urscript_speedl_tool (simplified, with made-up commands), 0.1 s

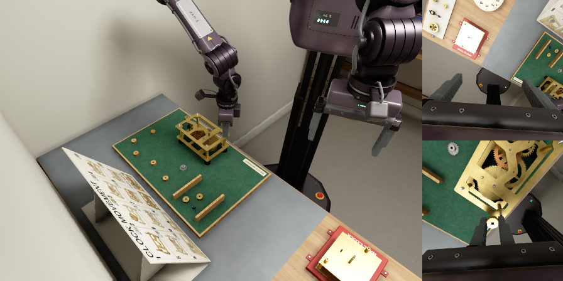R 41 676 709, 1 100 -1, 10 1 99, 20. L 257 404 391, 0 100 0, -92 0 38, 110. Base. Camera 811, -1 71 70, 100 2 0

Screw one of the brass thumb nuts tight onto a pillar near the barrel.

right: speedl(in_tool([0.002, 0.050, -0.002, 0.02, -0.03, -0.93]), a=5)
right: rq_move(254)
left: speedl(in_tool([0.000, 0.000, 0.000, 0.00, 0.00, 0.00]), a=5)
left: rq_move(0)
set_base([0.000, 0.000, 0.00])
